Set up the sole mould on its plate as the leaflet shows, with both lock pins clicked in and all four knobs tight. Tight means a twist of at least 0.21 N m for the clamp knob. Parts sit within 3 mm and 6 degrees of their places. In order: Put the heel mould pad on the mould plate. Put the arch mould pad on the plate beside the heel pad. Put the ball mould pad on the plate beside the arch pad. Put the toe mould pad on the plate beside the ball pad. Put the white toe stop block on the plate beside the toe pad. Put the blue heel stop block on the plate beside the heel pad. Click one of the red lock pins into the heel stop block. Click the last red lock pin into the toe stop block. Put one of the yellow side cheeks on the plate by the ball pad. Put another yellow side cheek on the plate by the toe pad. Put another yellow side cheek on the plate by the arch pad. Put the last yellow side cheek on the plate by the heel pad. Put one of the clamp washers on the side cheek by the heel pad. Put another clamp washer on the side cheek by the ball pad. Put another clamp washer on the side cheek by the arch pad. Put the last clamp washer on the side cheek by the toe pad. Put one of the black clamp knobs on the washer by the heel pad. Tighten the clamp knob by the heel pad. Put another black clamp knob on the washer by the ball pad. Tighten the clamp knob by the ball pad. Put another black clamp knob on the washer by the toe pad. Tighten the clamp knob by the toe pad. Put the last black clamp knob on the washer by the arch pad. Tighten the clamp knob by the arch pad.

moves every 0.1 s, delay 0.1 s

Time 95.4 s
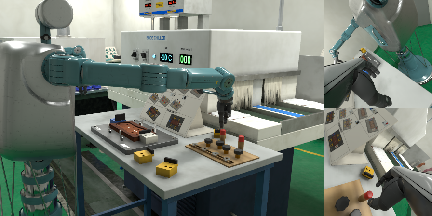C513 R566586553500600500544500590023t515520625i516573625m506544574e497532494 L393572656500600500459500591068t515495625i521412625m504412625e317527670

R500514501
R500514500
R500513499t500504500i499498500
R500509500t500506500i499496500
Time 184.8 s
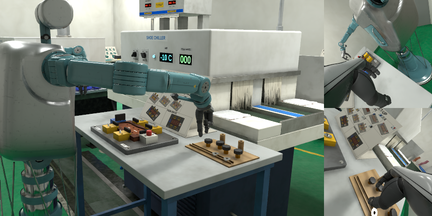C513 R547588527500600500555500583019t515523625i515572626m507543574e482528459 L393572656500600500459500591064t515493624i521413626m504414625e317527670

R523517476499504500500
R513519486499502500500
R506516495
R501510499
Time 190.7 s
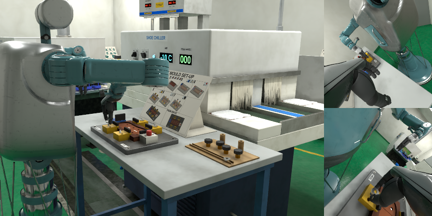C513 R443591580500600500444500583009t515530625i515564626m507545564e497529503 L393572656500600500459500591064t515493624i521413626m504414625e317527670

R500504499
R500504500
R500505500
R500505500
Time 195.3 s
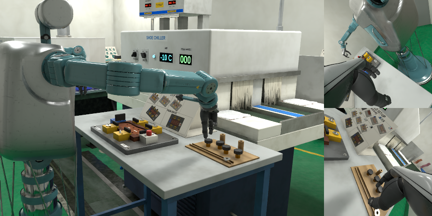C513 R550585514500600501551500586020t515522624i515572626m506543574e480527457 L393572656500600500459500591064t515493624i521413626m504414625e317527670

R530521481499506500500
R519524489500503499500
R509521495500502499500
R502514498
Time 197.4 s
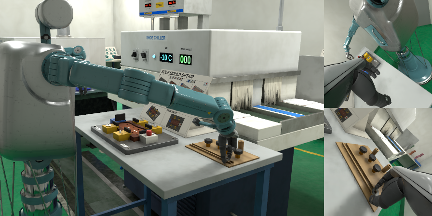C513 R562604508500600500559500581010t515528624i515564626m506543575e486534465 L393572656500600500459500591064t515493624i521413626m504414625e317527670

Rt500503499i501495498m500500499
R500499500t500506499i501493498m500500497
R500490500
R500478500t500507499m500500497
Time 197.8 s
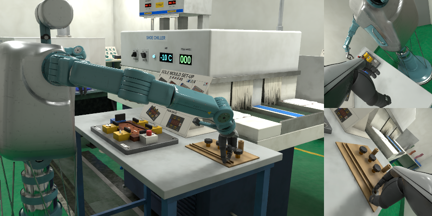C513 R562604508500600500559500581010t515528624i516562625m506544573e486534465 L393572656500600500459500591064t515493624i521413626m504414625e317527670

R498464501500499500500m500500497e495484492
R493458504500498500500m500500497
R478464511500494500500m500500497
R462476518500489500500
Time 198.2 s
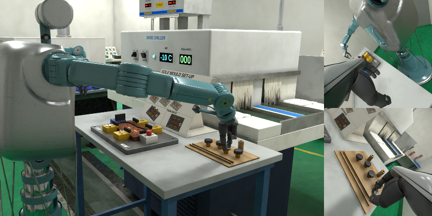C513 R560589509501600500557500582009t515528624i516562625m506544570e482528460 L393572656500600500459500591064t515493624i521413626m504414625e317527670

R453488523500485501500m500500497
R451496525500482501500
R450499525500481501500
R449500525500480501500m500501498
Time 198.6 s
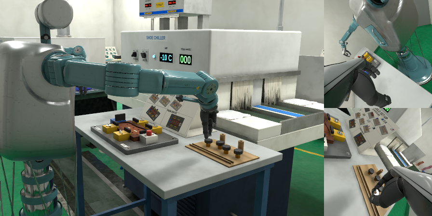C513 R540584518501600500537500593009t515528624i516562625m506544567e476528452 L393572656500600500459500591064t515493624i521413626m504414625e317527670

R449500525500480501500
R449501525501481501500
R449501525501481501500
R449501526500480501500
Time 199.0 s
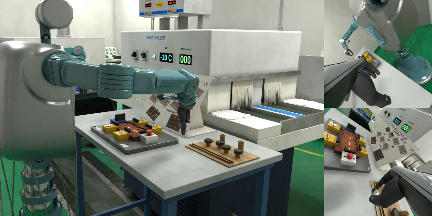C513 R518584528501600500510500599010t515528624i516562625m506545565e473528449 L393572656500600500459500591064t515493624i521413626m504414625e317527670

R450500526500480501500
R450501525501480501500
R449501525501481501500
R449500525500481501500e512497510
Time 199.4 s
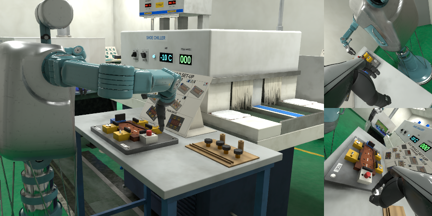C513 R497585538500600500482500598010t515528624i516562625m506545565e475528451 L393572656500600500459500591064t515493624i521413626m504414625e317527670

R450500525500481500500e515496515
R450500525500481500500e518496520
R450502524500482501500
R452503523500484501500
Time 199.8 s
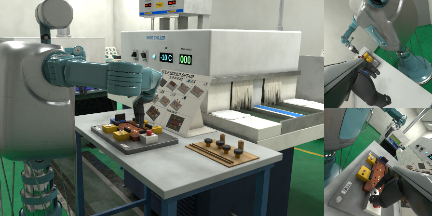C513 R475585548501600500455501590010t515528624i516562625m506545565e482527459 L393572656500600500459500591064t515493624i521413626m504414625e317527670

R461506519501490501500
R471509515501495501500
R484511508t502507498
R494511503
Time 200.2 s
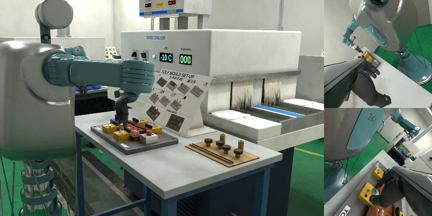C513 R460588555500600500444500583010t515528624i516562625m506545565e488528468 L393572656500600500459500591064t515493624i521413626m504414625e317527670

R499509500
R500506500
hold
hold
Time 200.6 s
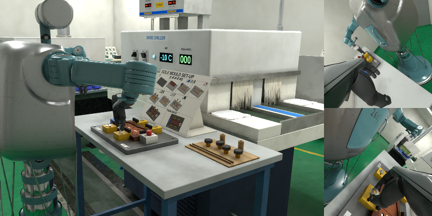C513 R459591556500600500444500583010t516529624i516563626m506545565e488529468 L393572656500600500459500591064t515493624i521413626m504414625e317527670

hold
hold
Rt499506498
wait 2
R500502500
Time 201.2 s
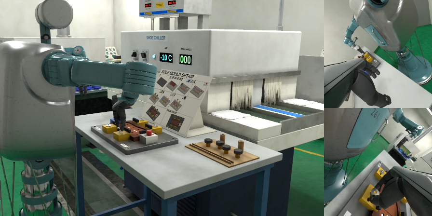C513 R459591556500600500444500583010t515529624i516562626m506545565e488529468 L393572656500600500459500591064t515493624i521413626m504414625e317527670

R500503500
R500504500
R500504501
R500505500
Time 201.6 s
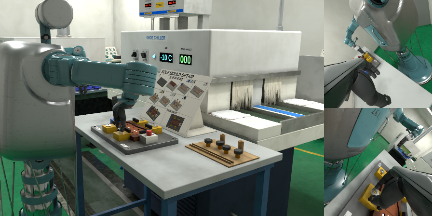C513 R459592556500600500444500583010t515529624i516562626m506545565e488529469 L393572656500600500459500591064t515493624i521413626m504414625e317527670

R500505500
R500504500
R500503500
hold
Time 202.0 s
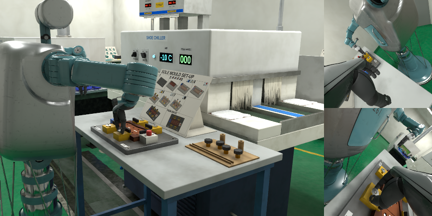C513 R459594556500600500444500583010t515529624i516562625m506545565e488530469 L393572656500600500459500591064t515493624i521413626m504414625e317527670

hold
Rt500503499i500497499
Rt500501500i500499500
Rt500499500i500501500
R500501500t500498500i500502500
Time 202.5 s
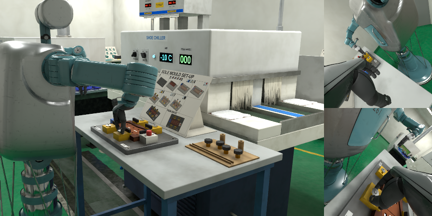C513 R459594556500600500444500583011t515527624i515563625m506545565e488530469 L393572656500600500459500591064t515493624i521413626m504414625e317527670

Rt500498500i500503500
Rt500497500i500504500
Rt500495500i500509500m500499503
Rt500497500i499510500m500499505
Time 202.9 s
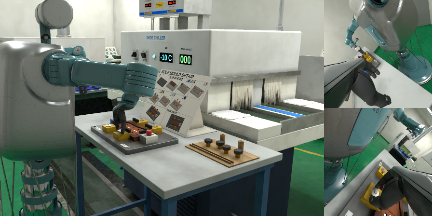C513 R459594556500600500444500583015t515524624i516566625m506545565e488530469 L393572656500600500459500591064t515493624i521413626m504414625e317527670

Ri499510500m500501504
Ri499507500m500500506
R500499500i500503500
R500495500i500498500m500499504
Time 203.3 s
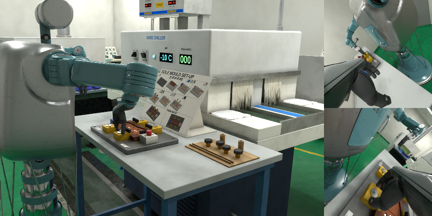C513 R459594556500600500444500583022t515523624i515576625m506544572e488530469 L393572656500600500459500591064t515493624i521413626m504414625e317527670

R500489500i500496500
R500482500
R500477500
R500476500e499488498
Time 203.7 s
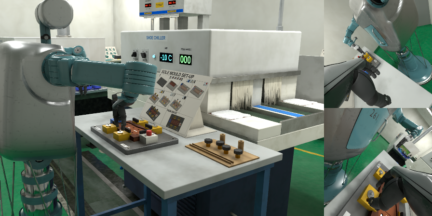C513 R459587556500600500444500583020t515523624i515572625m506543574e488528468 L393572656500600500459500591064t515493624i521413626m504414625e317527670

R500478500
R500482500
R500488500
hold
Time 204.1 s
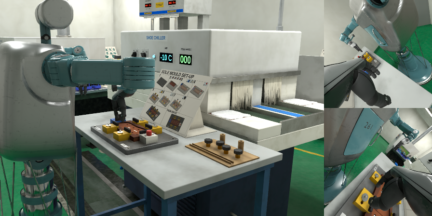C513 R459580556500600500444500583020t515523624i515572625m506543574e487524467 L393572656500600500459500591064t515493624i521413626m504414625e317527670

R500499500
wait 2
Rt500499501i500501501m500500501
Rt500492502i501509502m499501510
Rt500480502i504520502m498514535
Rt500472500i507528500m497536548
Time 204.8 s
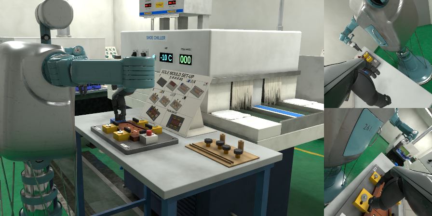C513 R459579556500600500444500583026t515518625i515577627m506543579e487524467 L393572656500600500459500591064t515493624i521413626m504414625e317527670

Rt500473497m500557540
Ri506515497m502545519
Rm503532503
Ri502504499
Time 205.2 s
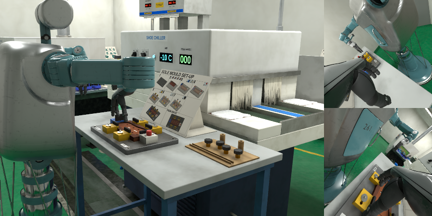C513 R459579556500600500444500583095t515490624i523604625m506596626e487524467 L393572656500600500459500591064t515493624i521413626m504414625e317527670

hold
hold
R510501498500501500500t500507502i500498501m500498500
R521502496500503500500t500513501i500492501m500492500
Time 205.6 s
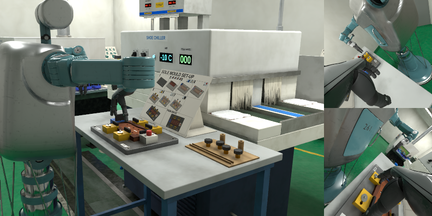C513 R460579556500600500444500583096t515488623i524606624m507606625e487525467 L393572656500600500459500591064t515493624i521413626m504414625e317527670

R532503494500509500500t500516501i500488501m500488500
R541503493500515500500t501512500i500488500m500488500
R548504492500521499500t500511500i500489500m500488500
R551504491500525499500t500513500i500488500m500488500
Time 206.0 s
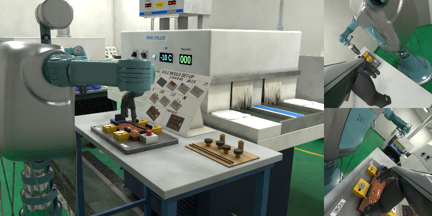C513 R474581553499600500458499591073t515505624i524593625m507593625e483526461 L393572656500600500459500591064t515493624i521413626m504414625e317527670

R552504491500526500500t500506500i500487500m500488500
R552504491500526500500t500505500i500489500m500489500
R552505491499527499500t500503500i500495500m500495500
R552504491500527499500i500497500m500496500
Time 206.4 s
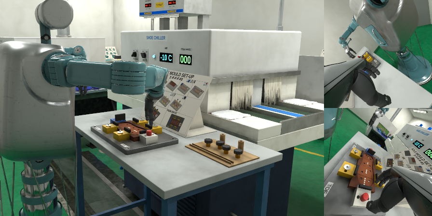C513 R497583550499600500495500600050t515513624i524579625m507579625e481527458 L393572656500600500459500591064t515493624i521413626m504414625e317527670

R552504491500526499500t500498500i500499500m500499500e502496502
R552504491500526500500t500502500i500497500m500497500
R552504491500527499500i500499500m500499500
R552505491500527499500i500499500m500499500
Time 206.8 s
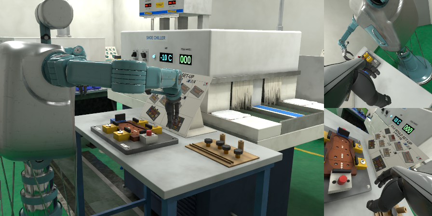C513 R519584546499600500534500594046t515515624i524576625m507577625e482526460 L393572656500600500459500591064t515493624i521413626m504414625e317527670

R552504492500527499500i500501500m500501500
R552504492500526499500
R552504492500526499500
R551505492500525499500
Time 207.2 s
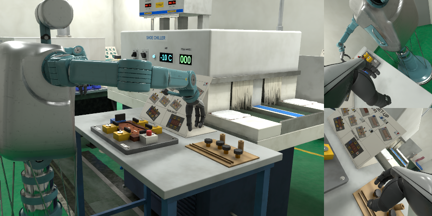C513 R541586543499600500567500574045t515517624i524577625m507577625e487526466 L393572656500600500459500591064t515493624i521413626m504414625e317527670

R547506493499518499500
R539507494499511499500
R525510496500505499500
R512512499
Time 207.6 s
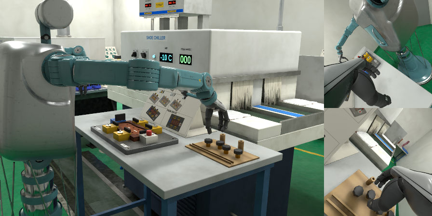C513 R559589540500600500582500557045t515517624i524577625m507577625e491528475 L393572656500600500459500591064t515493624i521413626m504414625e317527670

R504508500
hold
hold
hold
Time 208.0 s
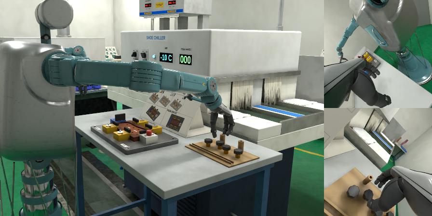C513 R561592540500600500583500556045t515517624i524577625m507577625e491528475 L393572656500600500459500591064t515493624i521413626m504414625e317527670

R501503501
R501507501e502499504
R500512501
R500514501
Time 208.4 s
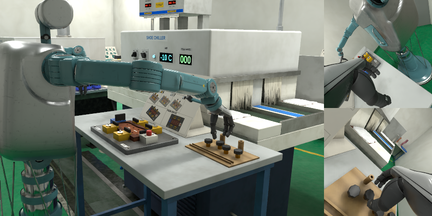C513 R561594540500600500583500556045t515517624i524577625m507577625e492528476 L393572656500600500459500591064t515493624i521413626m504414625e317527670

R500515500
R500512500t500503500i500497500m500497500
R500509500t500508500i500491500m500492500
R500506500t500512500i500488500m500488500
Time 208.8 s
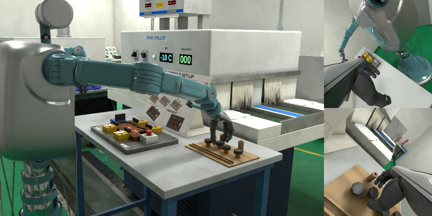C513 R561600540500600500583500556040t515519624i524574625m507574625e492531478 L393572656500600500459500591064t515493624i521413626m504414625e317527670

Rt500503500i500498500m500498500
R500501500t501510498i499496499m500496499
Rt501516496i499493498m499493497
Rt502520494i499489497m499490496
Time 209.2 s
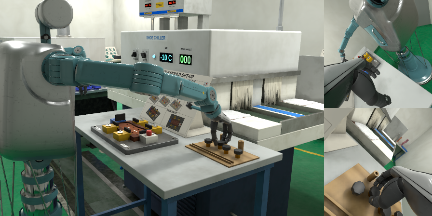C513 R561600540500600500583500556025t515528624i524568625m506568625e492531478 L393572656500600500459500591064t515493624i521413626m504414625e317527670

Rt501514496i499491498m500492497
Rt501515496m500492498
R500498500
R500490500i499491498
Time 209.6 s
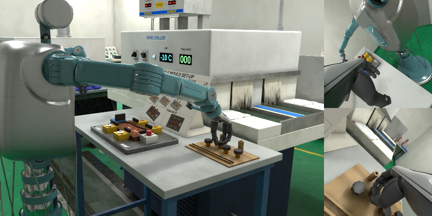C513 R561600540500600500583500556023t515528624i524567625m506567625e492531478 L393572656500600500459500591064t515493624i521413626m504414625e317527670

R500479500t501516495
R499466501t501517495m500492497
R495458504500497500500
R484464513500487500500
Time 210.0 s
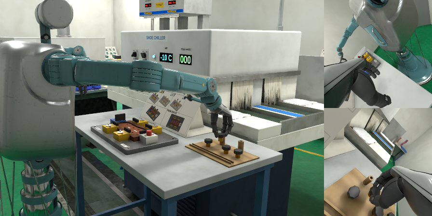C513 R560588541500600500582500558023t515528624i524567625m506567625e491527475 L393572656500600500459500591064t515493624i521413626m504414625e317527670

R472475523500476500500e499491497
R467487526499468501500
R467494526500464501500
R468499526500463500500
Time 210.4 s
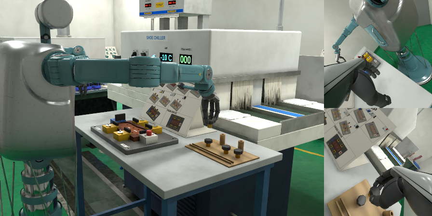C513 R547580551500600500551500586023t515528624i524566625m507567625e491525475 L393572656500600500459500591064t515493624i521413626m504414625e317527670

R469501526500463500500
R468501527500463501500
R468500526500463501500e508504521
R468500526500463501500e508503525
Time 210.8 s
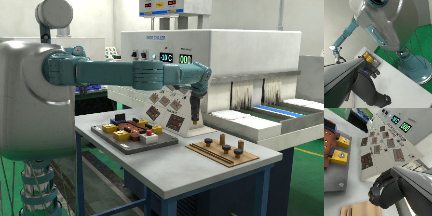C513 R534581561500600499499501600023t515528624i524566625m507567625e494528481 L393572656500600500459500591064t515493624i521413626m504414625e317527670

R469500526500463500500e509503530
R468500526500463500500e508504532
R468501525500463501500e507504535
R469500525500463501500e505503538
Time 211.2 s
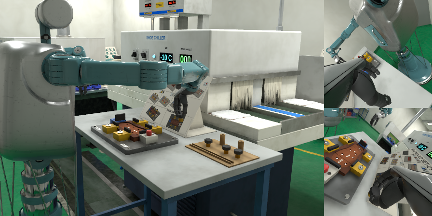C513 R520581572500600500447500585023t515528624i524566625m507567625e497529495 L393572656500600500459500591064t515493624i521413626m504414625e317527670

R469500526500464500500e503502541
R468500526500464500500e501501544
R468500526500463500500e498501546
R468500526500463500500e495501548
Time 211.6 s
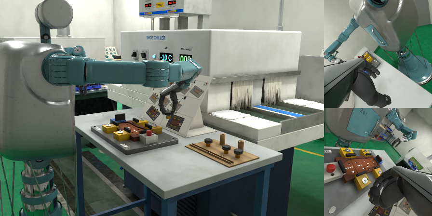C513 R506581583500600500411500546023t515528624i524566625m507567625e497530513 L393572656500600500459500591064t515493624i521413626m504414625e317527670

R468500526500464500500e492500549
R468500525500464500500e488499549
R469500525500464500500e484499551
R467501527500465500500t503517495e480498552
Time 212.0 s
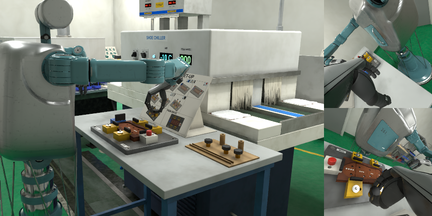C513 R493580593500600501400500494023t515528624i524566625m507567625e492530534 L393571656500600500459500591064t515493624i521413626m504414625e317527670

R466502528499467499500
R470502525500477499500
R476503519500488500500
R485506511500496500500
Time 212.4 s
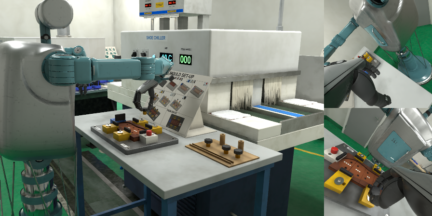C513 R480581603500600500408500460023t516528624i524567625m506567625e483530550 L393572656500600500459500591064t515493624i521413626m504414625e317527670

R493508505
R498507502
R500505501
R500503500
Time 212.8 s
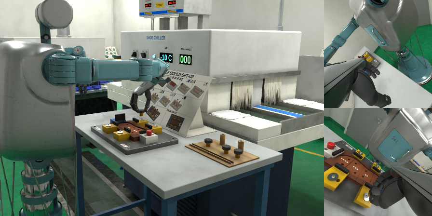C513 R478584605500600500409500459023t516528624i524567625m506567625e481531552 L393572656500600500459500591064t515493624i521413626m504414625e317527670

hold
hold
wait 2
R501502501
R501504501t501517495i498491497
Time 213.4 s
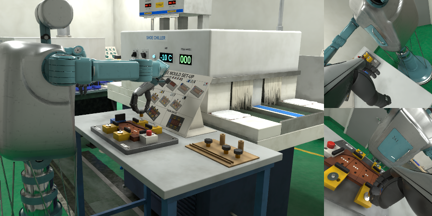C513 R478585605500600500409500459023t516528624i524567625m506567625e481532552 L393572656500600500459500591064t515493624i521413626m504414625e317527670

R500505500
R500505500
R500505500
R500505500
